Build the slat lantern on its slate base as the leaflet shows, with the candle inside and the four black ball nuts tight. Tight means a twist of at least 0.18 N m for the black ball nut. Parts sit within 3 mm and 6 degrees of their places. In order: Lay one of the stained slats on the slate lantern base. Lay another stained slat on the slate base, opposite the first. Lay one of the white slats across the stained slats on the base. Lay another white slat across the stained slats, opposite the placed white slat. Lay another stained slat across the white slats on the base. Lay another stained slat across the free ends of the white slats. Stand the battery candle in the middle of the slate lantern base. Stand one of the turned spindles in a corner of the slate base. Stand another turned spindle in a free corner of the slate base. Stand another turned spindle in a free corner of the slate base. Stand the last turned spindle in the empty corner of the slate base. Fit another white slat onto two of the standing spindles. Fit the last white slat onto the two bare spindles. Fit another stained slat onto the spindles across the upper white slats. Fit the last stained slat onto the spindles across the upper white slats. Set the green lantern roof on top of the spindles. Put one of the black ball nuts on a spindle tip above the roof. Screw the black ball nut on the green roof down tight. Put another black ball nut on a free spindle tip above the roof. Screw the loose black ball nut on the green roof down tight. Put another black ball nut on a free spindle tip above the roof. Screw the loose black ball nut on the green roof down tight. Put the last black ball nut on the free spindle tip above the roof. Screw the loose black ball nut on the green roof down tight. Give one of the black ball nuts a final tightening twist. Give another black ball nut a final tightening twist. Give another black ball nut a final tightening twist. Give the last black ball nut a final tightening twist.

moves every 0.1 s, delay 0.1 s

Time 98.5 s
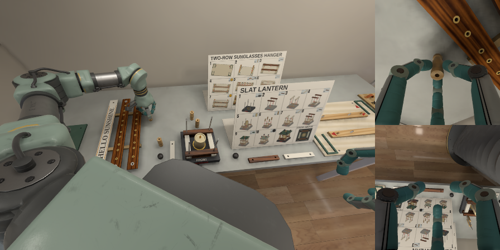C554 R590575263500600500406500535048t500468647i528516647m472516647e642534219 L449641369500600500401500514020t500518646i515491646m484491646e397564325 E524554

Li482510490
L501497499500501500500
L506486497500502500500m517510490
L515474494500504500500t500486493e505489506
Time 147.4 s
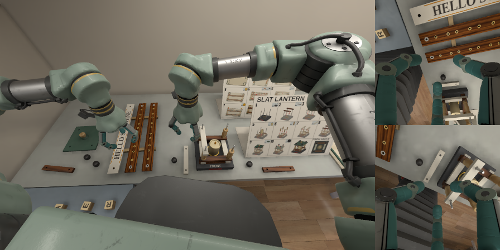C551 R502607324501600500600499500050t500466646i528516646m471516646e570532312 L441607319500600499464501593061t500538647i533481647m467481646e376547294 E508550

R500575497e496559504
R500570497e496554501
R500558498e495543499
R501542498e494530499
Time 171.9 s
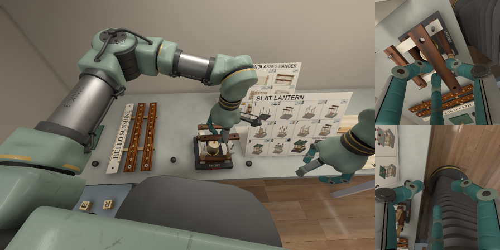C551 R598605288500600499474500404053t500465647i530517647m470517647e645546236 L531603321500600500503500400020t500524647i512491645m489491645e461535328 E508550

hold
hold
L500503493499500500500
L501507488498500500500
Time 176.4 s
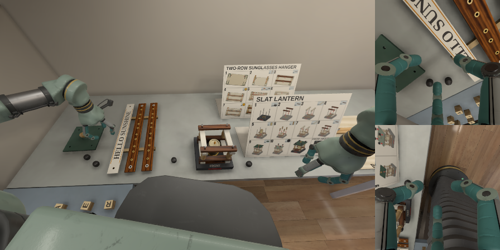C551 R598606288500600500473500404053t500465647i530517647m470517647e646546236 L400629344500600499600500491062t500539647i533480646m467480646e368553285 E508550

L426514514501477500500
L429513513501477501500
L434512512501479501500
L447509510501483501500
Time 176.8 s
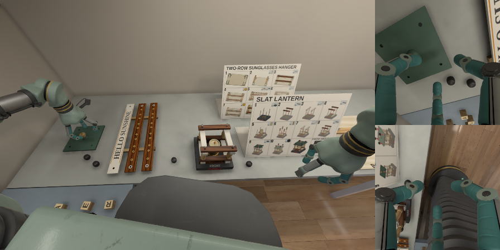C551 R598606288500600500473500404053t500465647i530517647m470517647e646546236 L371635350501600499598500522062t500539647i533480646m467480646e368556283 E508550

L461507507501488501500
L478503504
L491500501500497501500
hold
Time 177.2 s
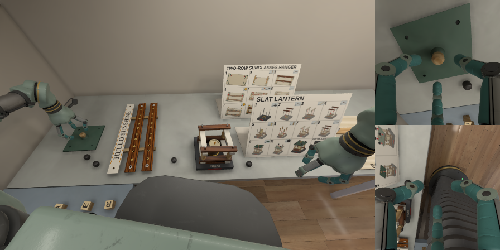C551 R598606288500600499473500404053t500465647i530517647m470517647e646546236 L361638352500600500595500532062t500539647i533480646m467480646e369557285 E508550

hold
hold
hold
hold
hold
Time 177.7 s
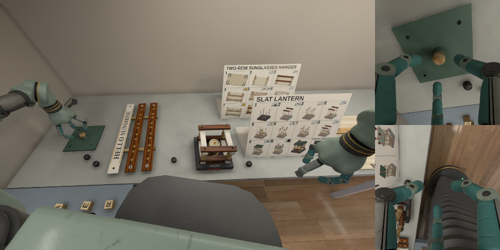C551 R598606288500600499473500404053t500465647i530517647m470517647e646546236 L361638352500600500595500532062t500539647i533480646m467480646e369557285 E508550

L501498499
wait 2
L502509501t500495500i496503500m504503500
L503518502
L504526501t500494500
L502525500t500494500i496502500m504502500
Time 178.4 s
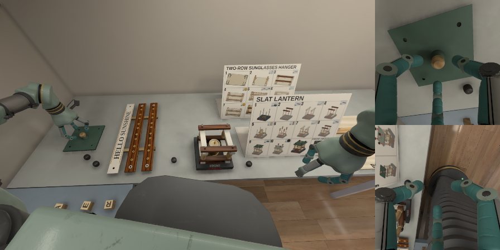C551 R598606288500600500473500404053t500465647i530517647m470517647e646546236 L362643353500600499595500532053t500534647i530483646m470483646e371560287 E508550

L501520499t500494500i496502500m504502500
L500514499501500500500t500494500i496502500
L500507499t500494500i496502500m504502500
Lt500495500i496502500m504502500
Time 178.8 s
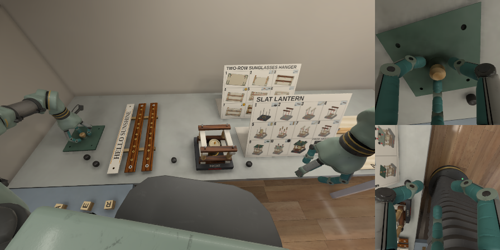C551 R598606288500600499473500404053t500465647i530517647m470517647e646546236 L362649353500600500595500532042t500527647i526485646m474485646e372563288 E508550

Lt500495500i496502500m504502500
Lt500495500i496503500m504502500
Lt500495500i496503500m504502500
Lt500495500i496503500m504502500
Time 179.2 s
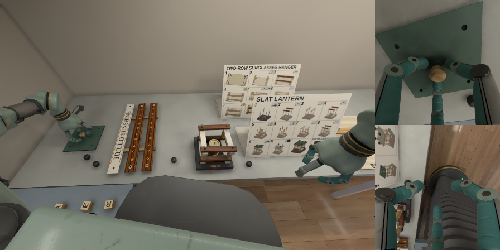C551 R598606288500600500473500404053t500465647i530517647m470517647e646546236 L362649353500600500595500532031t500521647i521488646m479487646e372563289 E508550

Lt500495500i496502500m504502500
Lt500495500i496502500m504502500
Lt500499499i496502500m504502500
Li496502500m504503500
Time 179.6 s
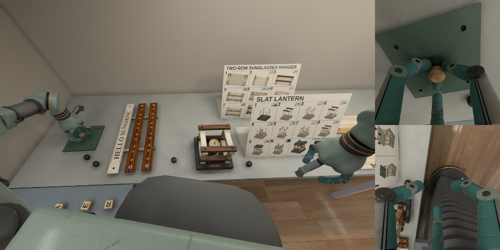C551 R598606288500600499473500404053t500465647i530517647m470517647e646546236 L362649353500600500595500532022t500516647i517490647m482489646e372563289 E508550

Lt500501500i496502500m500501500
Lt500498500i498501499m502502499
Lt500492497i492505495m508505495
Lt500488494i487508492m514508492
Lt500487494i484509491m516509491
L502496498t500488494
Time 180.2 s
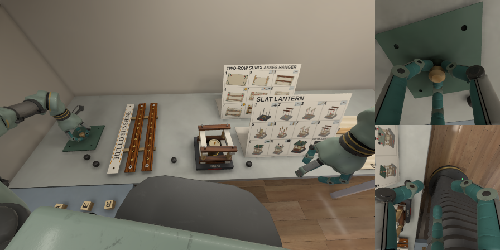C551 R598606288500600499473500404053t500465647i530517647m470517647e646546236 L362649353500600500595500532018t500515646i515492646m484491646e372563289 E508550

L509487497500502499500
L520477496500505499500
L539470493500509499500
L556469488500513500500
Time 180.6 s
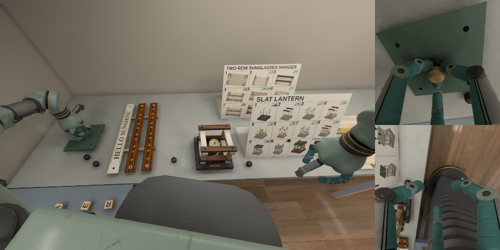C551 R598606288500600499473500404053t500465647i530517647m470517647e646546236 L366645352500600500596500529017t500514645i515492646m484491646e370559286 E508550

L568470485500515500500
L572472485500516500500
L573474485500516500500
L574476486500517499500i486506492e506490513
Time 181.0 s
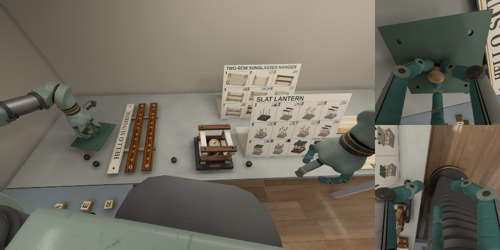C551 R598606288500600500473500404053t500465647i530517647m470517647e646546236 L388635348500600500599500512016t500514645i514493646m484491646e368556284 E508550

L574476486499517499500
L573476485499517499500
L573475485499516500500
L573476485500516500500
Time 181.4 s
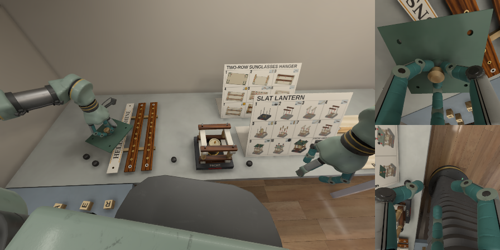C551 R598605288500600499473499404053t500465647i530517647m470517647e646546236 L414626343500600500600500491016t500514645i514493646m484491646e372551290 E508550

L573477485500516500500
L573477485500517499500
L573477485500517499500
L572476485500517499500m515510491
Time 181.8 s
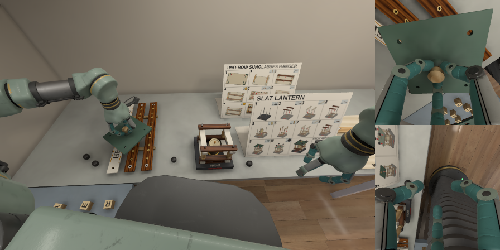C551 R598605288500600499473500404053t500465647i530517647m470517647e646546236 L440619339500600500596500472016t500514645i514493646m484491646e382548303 E508550

L572476485500516500500
L572476485500516500500
L573477485499516500500
L573476486500517499500
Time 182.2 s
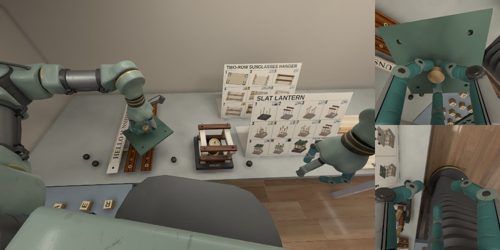C551 R598605288500600499473499404053t500465647i530517647m470517647e646546236 L465611333500600500588500453016t500514645i514493646m484491646e400544317 E508550

L572476485500517499500
L572476485500517499500
L572476485500516499500
L572477485500516500500i485505492m515511491
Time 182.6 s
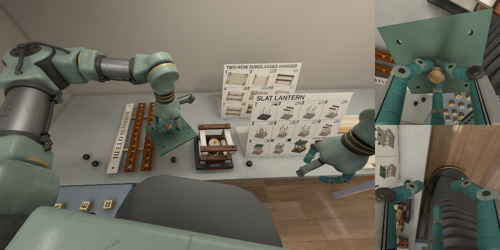C551 R598605288500600499473499404053t500465647i530517647m470517647e645546236 L490603329500600500577500436016t500514645i514493646m484491646e423538327 E508550

L572477485500516500500
L571477485500517500500
L571478485500517499500m517506492
L572479485500517499500
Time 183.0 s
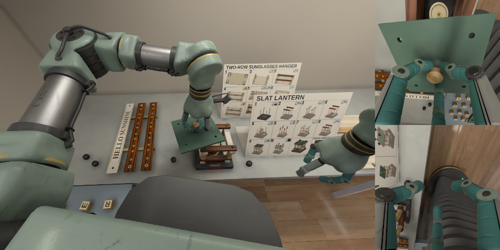C551 R598605288500600499473499404053t500465647i530517647m470517647e645546236 L516595324499600500563500422016t500512645i514492646m482494646e449532329 E508550

L573482485500517499500
L573487485500518499500m518506491
L569498486501518499500
L561509487501518499500
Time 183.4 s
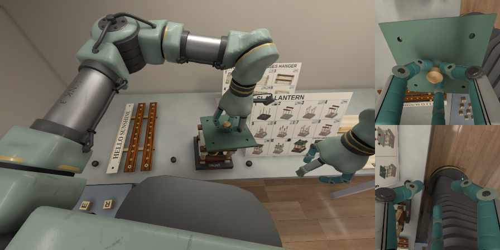C551 R598605288500600499473500404053t500465647i530517647m470517647e645546236 L542590319500600499545499411016t500512645i515492646m483493646e474528324 E508550

L542519490501514499500m518505491
L523522494500509499500e525521494
L508516498
hold
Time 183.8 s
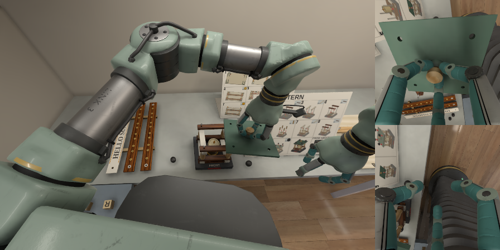C551 R597605288500600500473500404053t500465647i530517647m470517647e644546237 L556597316500600500530500405016t500512645i515492646m483493646e485533321 E508550

L499501499t500492496m519504491
hold
hold
hold
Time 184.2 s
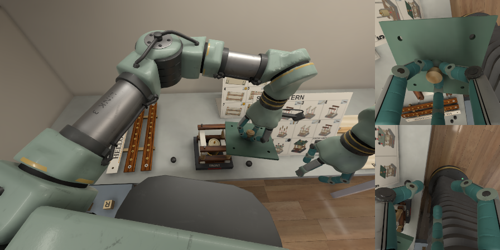C551 R598605288500600500474500404053t500465647i530517647m470517647e645546236 L557598316500600499530499405016t500512644i515492646m483492646e486534320 E508550

hold
L497499500
L496499500t500493497m519503491
L496498499
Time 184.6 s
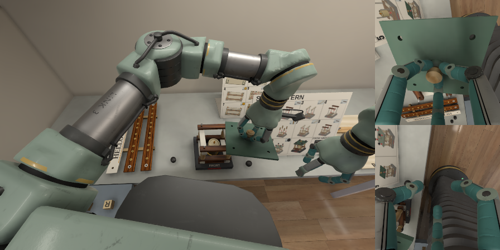C551 R598605288500600499473500404053t500465647i530517647m470517647e645546236 L556598316500600500530499405016t500511645i515492646m483492646e485534321 E508550

hold
hold
hold
L492499502501499500500
L485500505502497500500
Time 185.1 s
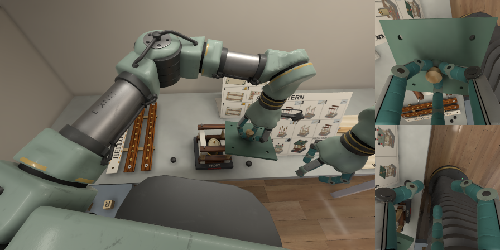C551 R598605288500600500474500404053t500465647i530517647m470517647e645546236 L556598316500600500530499405016t500511645i516492646m484492646e485534321 E508550

L476500509503494500500
L471500511504493500500t500495497i483506492m520503491
L467500513504492501500
L466501514505492501500
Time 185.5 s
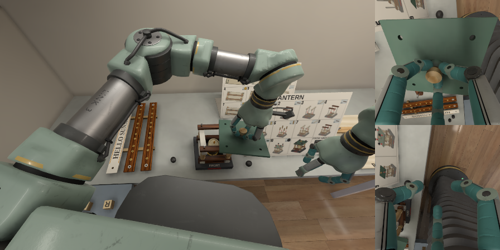C551 R598605288500600499473500404053t500465647i530517647m470517647e645546236 L548599320500600503536503407016t500511645i516492646m484492646e477533324 E508550

L467501514505491501500i482505491
L469501513504492501500
L472500511504493501500
L476499509503494501500
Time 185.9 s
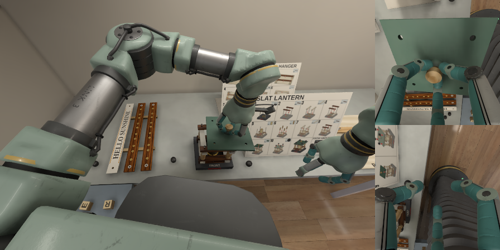C551 R598605288500600500474500404053t500465647i530517647m470517647e645546236 L539599324499600508545508411016t500511645i516492646m484491646e469532326 E508550

L482499506502495500500m520503490
L487500504502497500500
L493505502t500496498
L496509500
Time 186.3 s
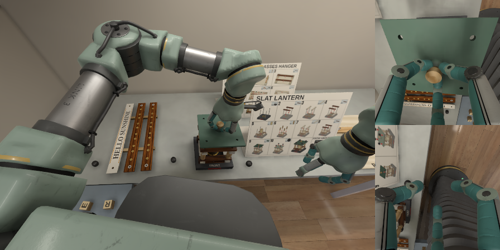C551 R598605288500600500473500404053t500465647i530517647m470517647e645546236 L532600328498599511550511414016t500511645i516492646m484491646e463532327 E508550

L498512499
L499511499
L499510499
L499508499
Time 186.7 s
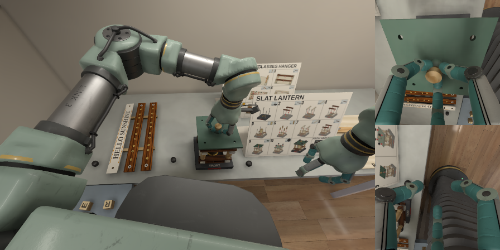C551 R598605288500600500473500404053t500465647i530517647m470517647e645546236 L531604328497599512550511414016t500511645i516492646m484491646e463534328 E508550

L499506499
L499506499
L499507499i481504491
L499511499e500514502
